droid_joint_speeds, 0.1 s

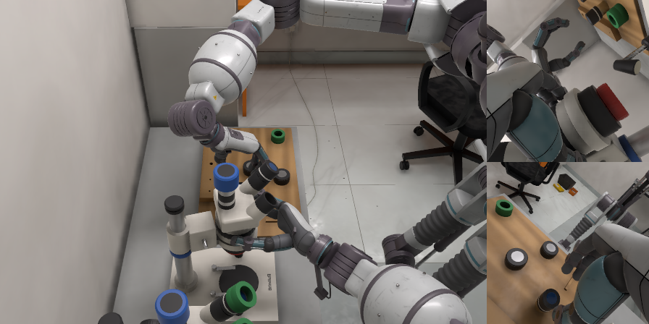R joints 111 21 -103 86 -61 102 50, 622 -24 978, 0 0 -100, -97 -25 0, 53, tips 21 21 153, 33 94 154, 9 94 154. L joints 103 77 -119 132 102 37 -129, 621 214 1066, 99 -3 10, 3 100 0, 81, tips 21 -7 153, 34 -109 155, 9 -109 154. Torso joints 497. Base. Camera 618 868 1893, 0 -71 -70, -100 1 0

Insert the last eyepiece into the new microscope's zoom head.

[-0.08, -0.02, -0.05, -0.03, -0.09, -0.07, -0.01, 0.56, 0.000, 0.000, 0.000, 0.000, 0.000, 0.000, 0.000, 0.000, 0.000, 0.00, 0.00, 0.00, 0.00, 0.00, 0.00, 0.00, 0.44, 0.000, 0.000, 0.000, 0.000, 0.000, 0.000, 0.000, 0.000, 0.000, 0.000, 0.000, 0.000, 0.00]
